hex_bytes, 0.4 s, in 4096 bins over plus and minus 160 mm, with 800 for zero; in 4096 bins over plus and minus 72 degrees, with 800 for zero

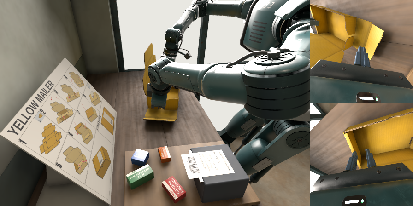R 55 400 886, -11 99 4, -19 2 -98, 25. L 8 382 602, -2 85 52, -15 51 -84, 0. Base. Camera 1296, -1 53 85, 100 3 0

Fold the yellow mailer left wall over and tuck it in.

800800800800800800C83806B168617D584D80AFFF800800800
